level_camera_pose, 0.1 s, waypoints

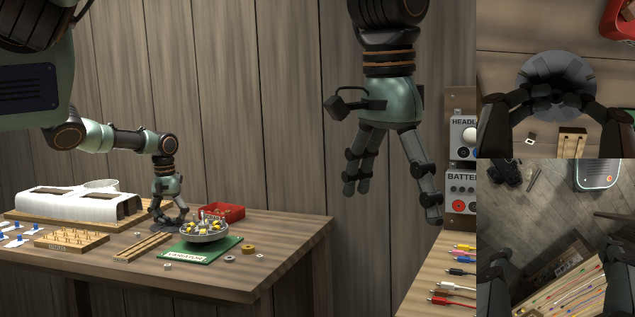R 172 202 671, 0 100 0, -39 0 92, 126, tips 0 -75 146, 12 74 147, -12 74 147. L -233 510 1580, 0 100 0, 88 0 -47, 15, tips 0 18 129, 12 -14 132, -12 -14 131. Base. Camera 1323, -1 21 98, 100 7 0
R543550418500600500461500592126t500500500i500500500m500500500 L442628645500600500588500453015t500500500i500500500m500500500 B500500500

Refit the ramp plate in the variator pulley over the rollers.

L444621642500600500588500453000t500484491i500514491m500513492
